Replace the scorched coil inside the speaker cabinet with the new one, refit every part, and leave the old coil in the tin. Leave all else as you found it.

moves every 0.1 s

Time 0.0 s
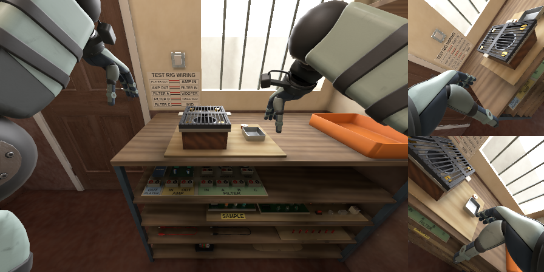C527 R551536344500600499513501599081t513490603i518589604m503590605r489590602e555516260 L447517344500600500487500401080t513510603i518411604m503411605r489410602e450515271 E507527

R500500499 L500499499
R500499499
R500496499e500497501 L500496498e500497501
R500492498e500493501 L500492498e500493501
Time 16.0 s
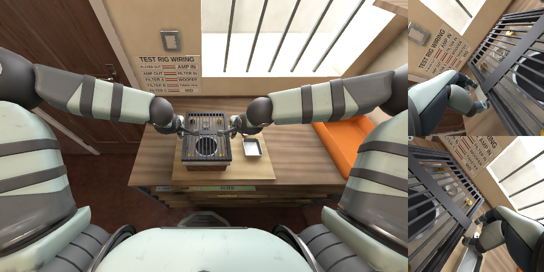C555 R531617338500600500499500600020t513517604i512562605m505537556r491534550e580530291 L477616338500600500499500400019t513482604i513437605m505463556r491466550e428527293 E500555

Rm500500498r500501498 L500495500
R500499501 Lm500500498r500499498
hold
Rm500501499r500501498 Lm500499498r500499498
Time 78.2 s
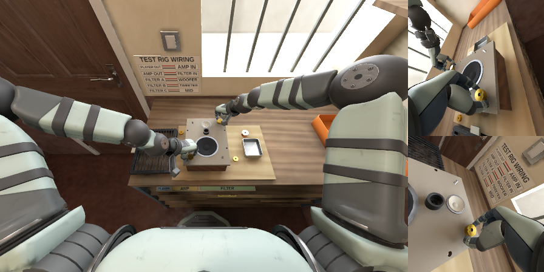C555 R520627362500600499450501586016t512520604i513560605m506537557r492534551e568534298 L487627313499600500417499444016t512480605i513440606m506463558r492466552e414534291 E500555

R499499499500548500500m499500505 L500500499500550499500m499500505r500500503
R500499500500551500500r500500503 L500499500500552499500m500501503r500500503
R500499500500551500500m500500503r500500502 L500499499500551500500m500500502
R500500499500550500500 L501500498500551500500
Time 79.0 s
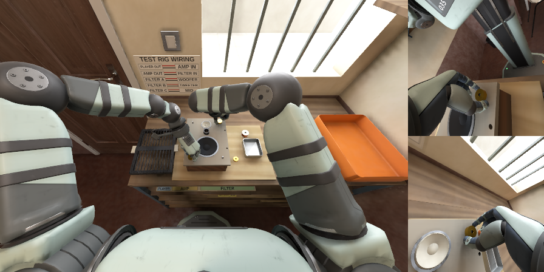C555 R520627362500600500577500564015t512520604i513559605m505537562r492534555e533541300 L488626313500600500432500574016t512481605i513440606m505463562r492466556e427536298 E500555

L501498498500507500500
R501499498
hold
Rt501502500i500498500 L501500499500499500500t500497500i500505500
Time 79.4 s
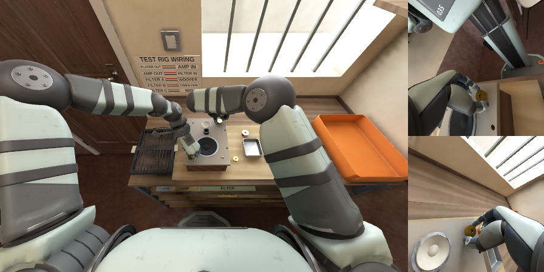C555 R520627362500600500578500563015t512520604i513559605m505537562r492534555e531543300 L488626313500600500434500575016t512480605i513440606m505463562r492466556e429535299 E500555

R501500499500498500500t501504500i500495500 L501501499500498500500t500495500i500507500
R501500499500497500500t500504500 L501500499500497500500t500495500i500507500
R501499499501496500500t500499500i500497500 L501499498500496500500t500497500i500504499
R501499498500495500500t500504499i500496499 L500500499500495500500t501492498i501509497m500500499r500500498
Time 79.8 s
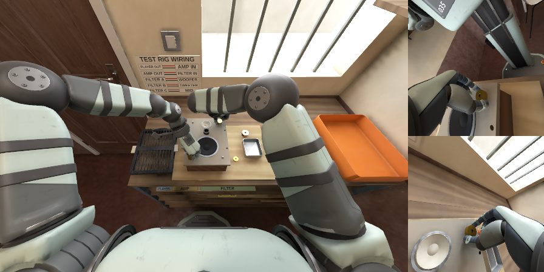C555 R520627362501600500575499566013t513521604i513557606m505537562r492534555e532542300 L488626313500600500430500571012t512479605i512445606m505463562r492466556e428536298 E500555

R501499498500493501500t501510497i501491497m500500497r500500498 L500500499500493500500t501486496i502513495m500500497
R500499499500488501500t501515496i502486496 L500500499500488500500t502485495i503514495r500500497
R500499499500478500500t501512497i502489497r500500497 L500499499501478501500t502485495i503515495m500500497e477507495
R501499499500467500500i502489497m500500497 L500499498501467501500t502485496m500500497r500500498
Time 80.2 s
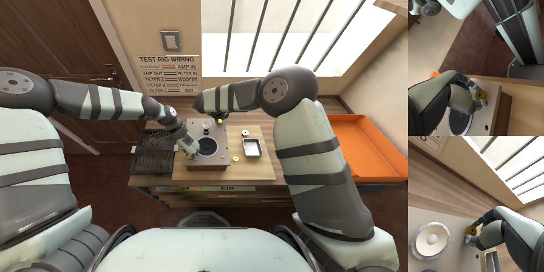C555 R520627362500600499556500583010t513523604i513555605m505537559r492534553e537538300 L488626313499600500414499552010t512477604i514445605m505463558r492466552e421537297 E500555

R501498499501458500500r500500498 L500500498500458500500r500500498
R501498499501452500500m500500497r500500498 L500500499500452500500m500500497r500500498
R501499499500450500500e550493498 L500500499500449501500
R501499499500450500500t500513496i501487496m500500497r500500498 L500500499500449501500t505486496m500500498r500500498
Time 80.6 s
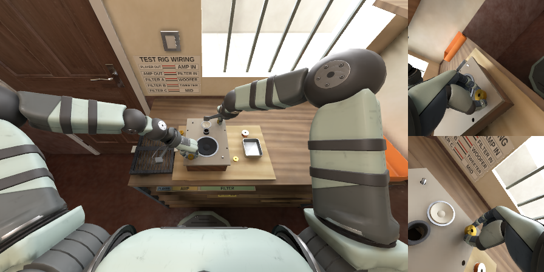C555 R520627362501600500490501599010t514523604i513556605m505537556r492534550e555531298 L488626313500600499401500484010t510476604i514445605m505463555r492466550e409539291 E500555

R501499499500449501500i502487496r500500498 L500500499501449501500m500500498
R500498499500450500500m500500498r500501498 L499500499501451501500
R501498499501455500500m500501498 L499499499501456501500m500499498r500499498
R501499499501460500500 L500499498501460500500
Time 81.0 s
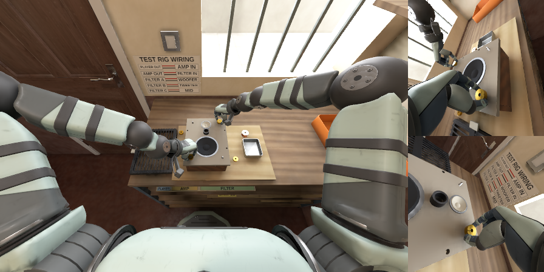C555 R520627362500600500429500570010t514524604i513556605m505537553r492535548e569534298 L487627313500600500434500425010t512477604i514445605m505462553r492465548e416532291 E500555

R500499498500462500500r500501499 L500499498501462500500e562475506
R500498498500463500500 L500499498500464500500
R500499498500463500500 L501498498500463500500t504486496r500499499
R500499498500461500500 L501498498500460500500
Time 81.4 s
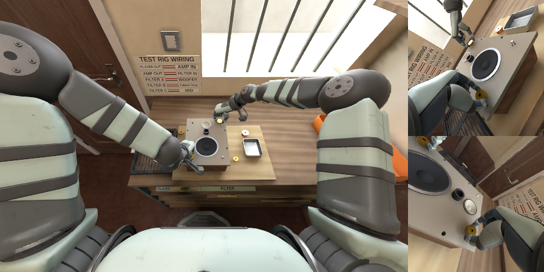C555 R520627362500600500403500522010t514524604i513556605m505538553r492535547e569541301 L487627313500600500482500402010t513477604i514445605m505462552r492464547e445522291 E500555

R500499498500457499500 L501498498500456500500
R500499497500454499500 L501499498500453500500
R500499497500452499500 L501499498501451500500
R500499497500462500500 L501498498501461500500
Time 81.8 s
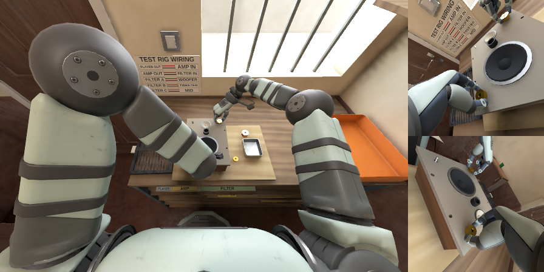C555 R520627362500600500410500457010t513524604i513556605m505538553r492535547e562556308 L487627313499600500547501412010t513477604i514445605m505462552r492464547e469521285 E500555

R501499497500481500500 L501499498500480500500
hold
hold
hold
